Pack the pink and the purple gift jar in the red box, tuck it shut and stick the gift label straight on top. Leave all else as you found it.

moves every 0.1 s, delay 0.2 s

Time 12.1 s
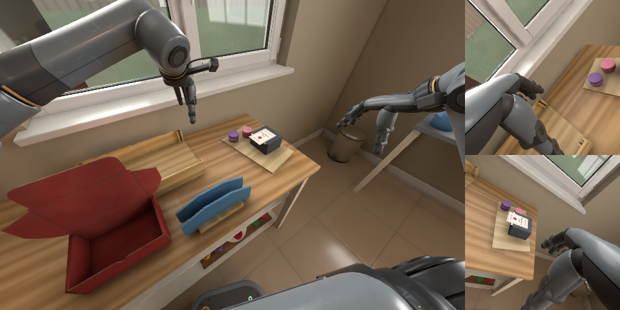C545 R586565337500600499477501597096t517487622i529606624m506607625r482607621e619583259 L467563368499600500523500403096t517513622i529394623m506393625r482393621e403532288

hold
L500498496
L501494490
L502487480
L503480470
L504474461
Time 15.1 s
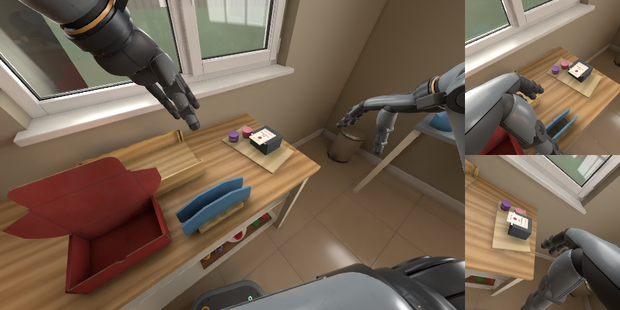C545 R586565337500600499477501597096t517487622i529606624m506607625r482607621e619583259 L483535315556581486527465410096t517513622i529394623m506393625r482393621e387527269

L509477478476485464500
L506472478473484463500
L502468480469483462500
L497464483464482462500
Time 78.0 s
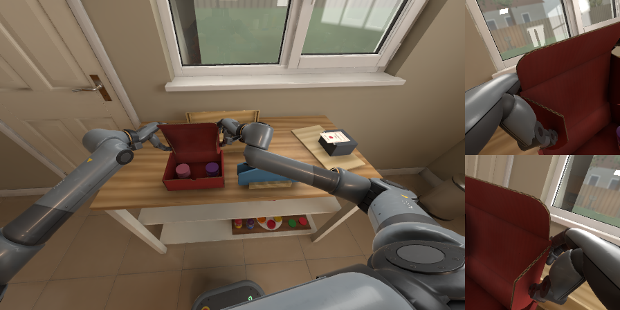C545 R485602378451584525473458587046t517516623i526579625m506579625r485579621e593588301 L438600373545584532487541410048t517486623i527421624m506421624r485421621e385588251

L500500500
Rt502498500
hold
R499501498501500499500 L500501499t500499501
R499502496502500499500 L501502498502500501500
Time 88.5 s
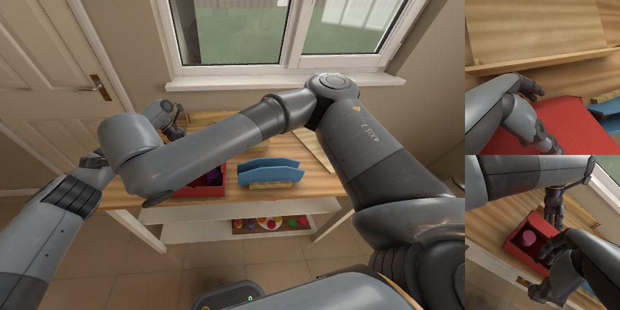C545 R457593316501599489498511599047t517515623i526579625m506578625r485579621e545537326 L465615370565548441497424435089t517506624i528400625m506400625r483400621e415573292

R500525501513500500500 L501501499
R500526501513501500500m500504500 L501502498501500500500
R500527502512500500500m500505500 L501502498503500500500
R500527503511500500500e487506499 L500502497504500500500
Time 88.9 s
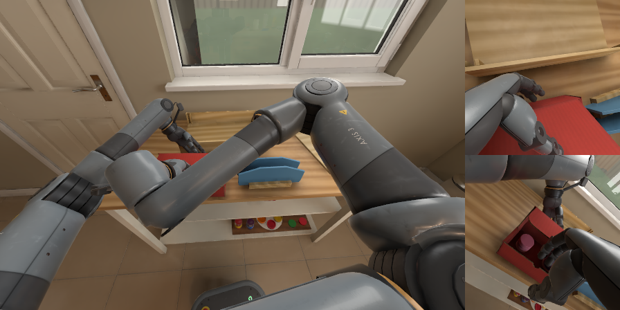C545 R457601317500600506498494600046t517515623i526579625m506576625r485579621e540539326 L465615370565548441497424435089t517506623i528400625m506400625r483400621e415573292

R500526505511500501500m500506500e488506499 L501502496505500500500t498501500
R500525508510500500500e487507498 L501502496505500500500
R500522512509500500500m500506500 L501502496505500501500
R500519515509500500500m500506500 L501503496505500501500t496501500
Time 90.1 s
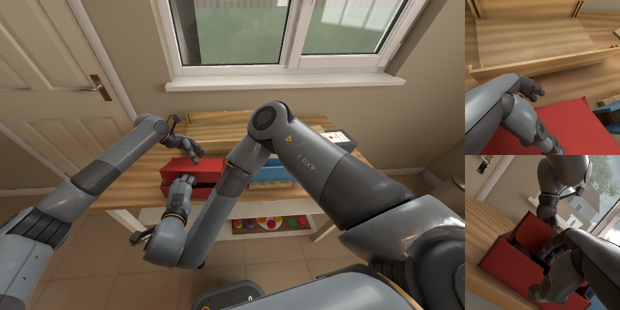C545 R457621324499583556498444583048t517515623i526579625m506579624r485579621e521549321 L465617365561571466498458409089t518506624i528400625m506400625r483400621e399583276

R502484484486501500500 L502508493511501503500t494499499
R503480486484500500500m500499500 L501506495510501502500
R504476492485500499500m500496500e520480506 L500505496509501502500t497500500
R505474498486500499500e520470504 L500505496509501502500t498501500e493503489
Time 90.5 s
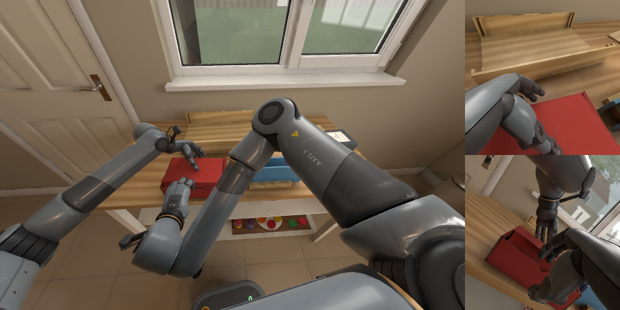C545 R458616318499591541498459591050t517515623i526579625m506584625r485579621e526546323 L466619363558577475497471404088t514505623i528400625m506400625r483400621e395586270

R506475501488500500500m500497500e522474503 L500505496508500501500t499501500
R507477503490500500500 L500505496507500501500t500501500
R506483504493500500500 L500504497505500501500
R504490504495500500500 L500503497504500500500t500501500
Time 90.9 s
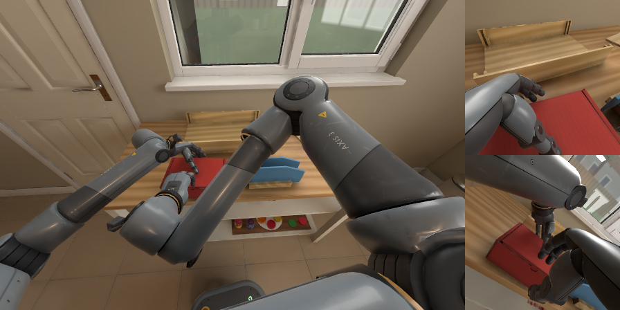C545 R460605317499597523498477597048t517515623i526579625m506580625r485579621e536536325 L466621362556581484498482402089t514506624i528400625m506400625r483400621e393588266

R501496502 L501503498t500501500
Lt501500500
hold
hold
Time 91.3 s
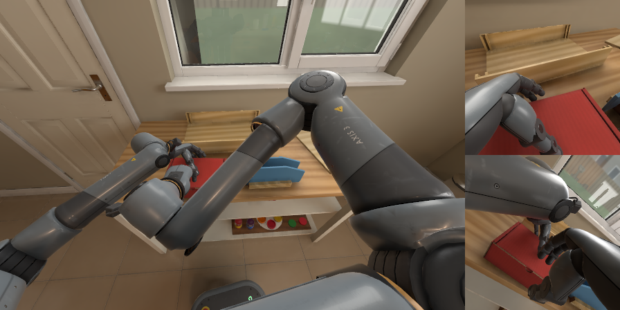C545 R461603318499598519498481598048t517515623i526579625m506579625r485579621e540535326 L466621362556581486498485401090t515507624i528400625m506400625r483400621e393589264

hold
Lt501500500
R501500500 Lt501499500
R501500501
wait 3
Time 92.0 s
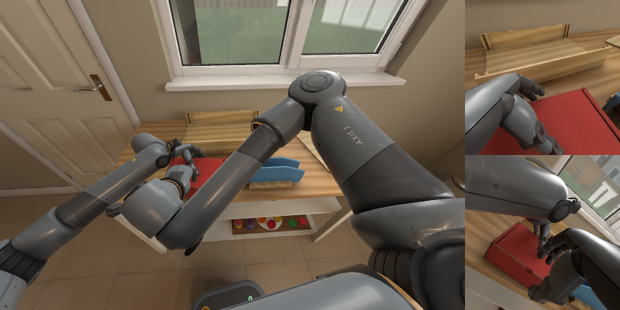C545 R461603318499598519498481598048t517515623i526579625m506579625r485579621e540535326 L466621362556581486497485401091t517508623i528400625m506400625r483400621e393589264

L500502500
L500504500t500498501
L501505500
L501505499t499497501
L500506499
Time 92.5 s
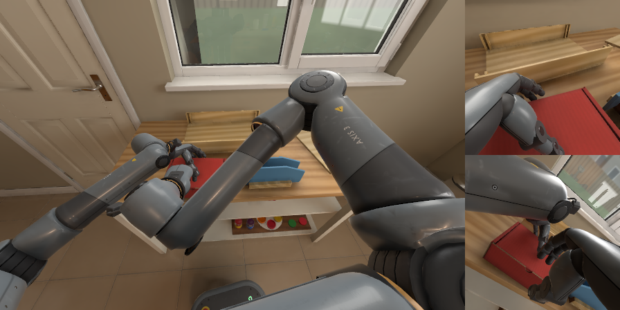C545 R461603318499598519498481598048t517515623i526579625m506579625r485579621e540536326 L466622362556581486497485401091t518508623i528400625m506400625r483400621e393589264

L500507499
L500500500500500500500t498496500
Lt497496500
L501500500
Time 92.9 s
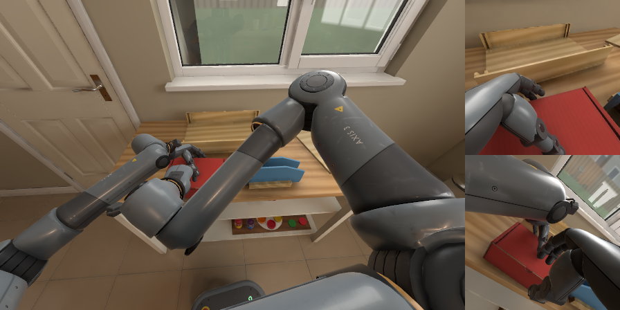C545 R461603318499598519498481598048t517515623i526579625m506579625r485579621e540536326 L466622362556581485497484401090t518507624i528400625m506400625r483400621e393589265

Lt498497500
hold
hold
R501500501i500499500m500499500r500499500 Lt499497501i500501500m500501500
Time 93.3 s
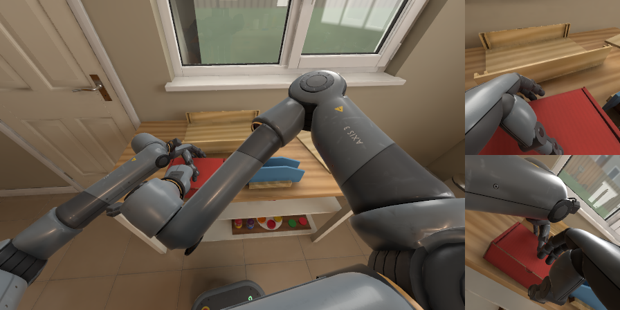C545 R461603318499598519498481598048t517515623i526579625m506579625r485579621e540536326 L466622362557581486497485401089t517506623i528400625m506400625r483400621e393589265

R506499506499497500500t500505500i500495500m500494500r500495500 L500499501501500501500t500492500i499507500m500506500r501506500
R512497513499494500500 L499494501i499511500m500512500r501511500
R523495524498489500500i500495500m500494500r500495500 L497484502t500491500i500503500m500506500r501507500
R533493533496485500500t500504500i500495500m500494500r500495500 L494476503t500495500i500503500r501507500
R541491541495481499500t500503500i500495500m500494500r500495500e582487483 L491469504502501501500t500488501i499507501m500503500r500501500
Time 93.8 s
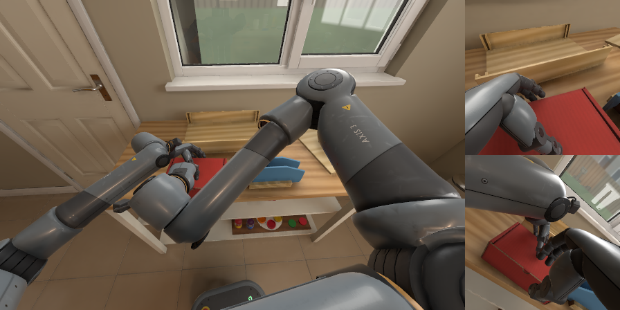C545 R465602322498598518492482598040t517518623i526575625m506574625r485575621e551534326 L465620362556582486497485401074t517499623i528409625m506408625r483407621e392587265

R544490545496479499500t500504500i500495500m500494500r500495500e582487472 L488467505504503503500t501483500i499512500m500506500r500502500
R544489546496478498500t500504500i500495500m500494500r500495500 L484471513508507507500t500499500i500501500m500502500r500501500
R544490546495478498500t500504500i500495500m500494500r500495500 L482478522512510511500t500506499i500497499m500501500r500502500
R544490547495478498500t500504500i500495500m500494500r500495500 L481486531517513514500
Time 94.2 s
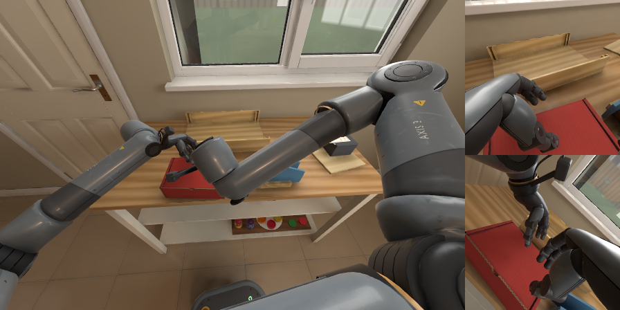C545 R484598342496599509460490591028t517523624i525568625m506567625r485569621e585529316 L459606366551585489493492401054t517485624i527417625m506412625r484410621e390581267

R544490547496479498500t500504500i500495500m500494500r500495500 L481492537521516515500t500505500i500499500
R539490542497481498500t500505500i500495500m500494500r500495500 L481495539524517514500
R532492535498484497500t500505500i500495500m500494500r500495500 L480495538525516512500
R521495523499488498500t500505500i500495500m500494500r500495500e501492495 L480496535524514510500
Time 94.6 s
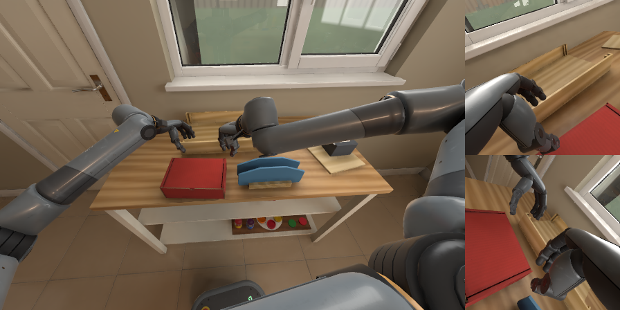C545 R503594361498600501434497575017t517527624i525562625m506559625r486562621e600526303 L451602381531595507470517406066t517495624i527412625m506412625r484412621e392577273

R512497513499493499500t500505500i500495500m500494500r500495500 L482496531522513508500
R505498506500497499500t500505500i499495500r500495500 L487498523517510505500
Rt500505500i499494500m500497499r500495500 L492498514511506503500
Rt500505500i499494500r500495500 L496499506505503502500
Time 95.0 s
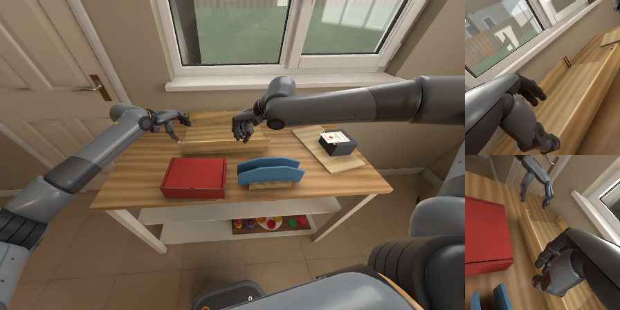C545 R509593368499600500426500567005t517533624i524557625m506552625r487557621e600524302 L443601395524592531451539422066t517495624i527412625m506412625r484412621e395577276

R500500499t500505500 L499499502502501501500
Rt500505500
hold
Rt500505499i500497499m500499500
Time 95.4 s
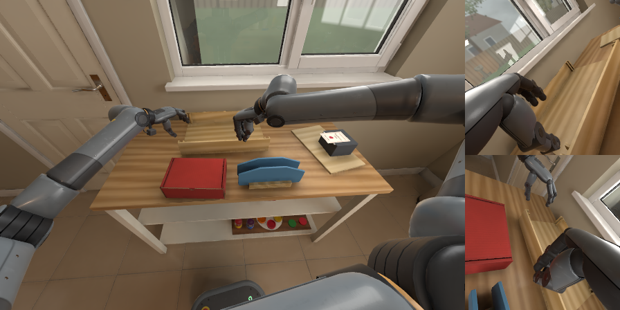C545 R509593368500600500426500567000t517538624i524552625m506551624r487552621e600524302 L442600397523591535448542426066t517495624i527412625m506412625r484412621e395577277

Rt501510496i499494497m500497499
Rt501507497i500495498m500498499
Rt501503499i500498499m500499500 L500500499
hold
B501500496
B502500487
Ri500497499 B503500474
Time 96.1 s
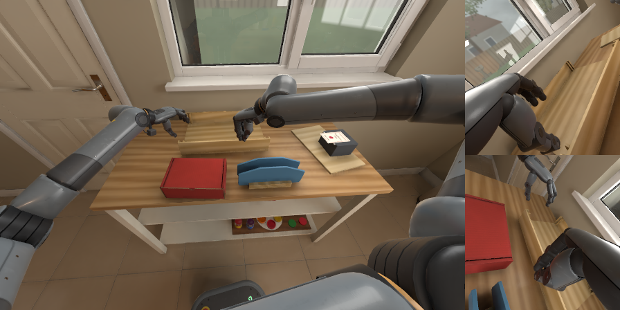C545 R509593368500600500426500567000t517540623i524552625m506550625r487552621e600524302 L442600397523591535448542425066t517495624i527412625m506412625r484412621e395577277

R502500500 L502500501 B504500462
R503500500 L503500501 B506500452
L503500501 B507500443
B508499436
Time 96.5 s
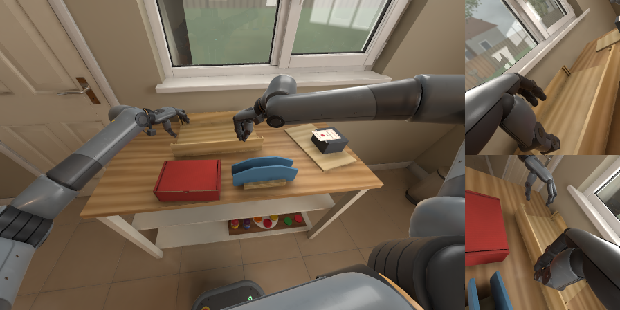C545 R510593368500600500426500567000t517540623i524552625m506550625r487552621e602524300 L443600397523591535448542426066t517495624i527412625m506412625r484412621e397577279

R501500500 L501500500 B509499430
B510499426
B510499422
B510499419
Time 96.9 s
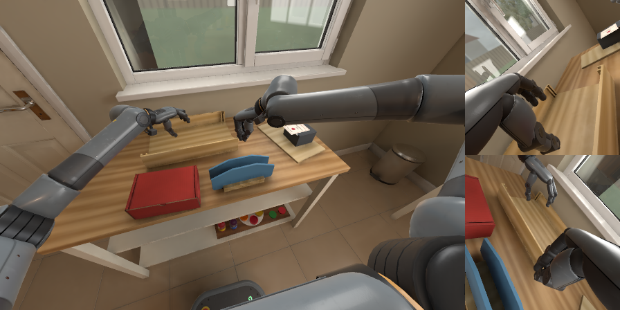C545 R510593368500600500426500567000t517540623i524552625m506550625r487552621e601524301 L443600397523591535448542425066t517495624i527412625m506412625r484412621e396577277

B510499419
B510499421
B510499424
B509499430
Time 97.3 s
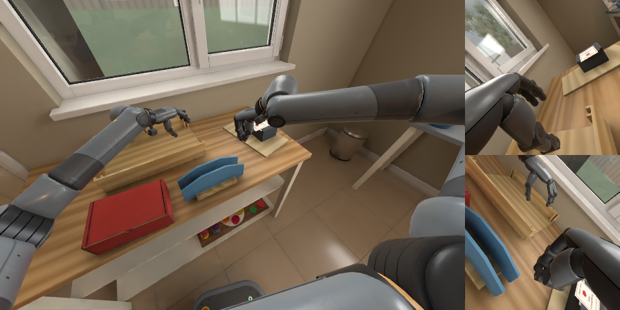C545 R510593368500600500426500567000t517540623i524552625m506550625r487552621e603524299 L443600397523591535448541425066t517495624i527412625m506412625r484412621e397577280

B508499436
B507499444
B507500452
B505500463
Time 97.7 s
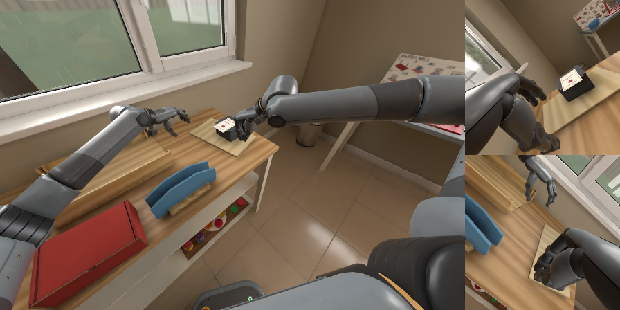C545 R510593368500600500426500567000t517540623i524552625m506550625r487552621e602524300 L443600397523591535448541425066t517495624i527412625m506412625r484412621e397577279

R498500500 L498500499 B504500473
B502500484
R498499499 L497499499
hold
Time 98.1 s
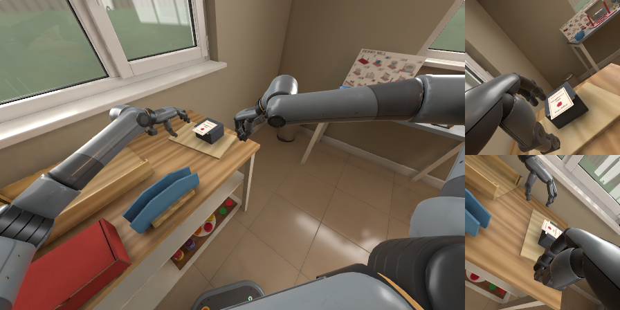C545 R509593368500600500426500567000t517540623i524552625m506550625r487552621e600524301 L443600397523591535448541425066t517495624i527412625m506412625r484412621e395577277

hold
hold
hold
L501504501501500499500t500499500m500501500r500501500
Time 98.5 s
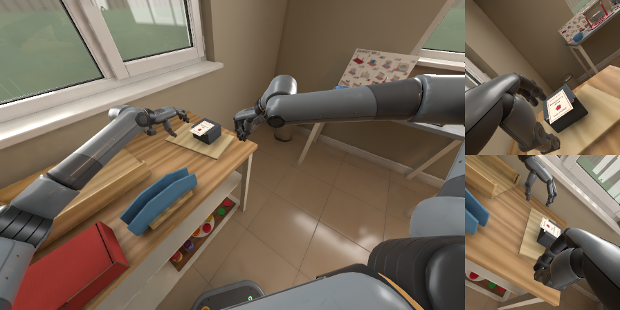C545 R509592368500600500426500567000t517540623i524552625m506550625r487552621e600524302 L442600397523591535448542425066t517495624i527412625m506412625r484412621e396577277

L503508502503500498500t500495500i500504500m500505500r500505500
L505515505505500496500
L506521507507500494500i500504500m500505500r500505500
L508524509509500493500t500496500i500504500m500505500r500505500
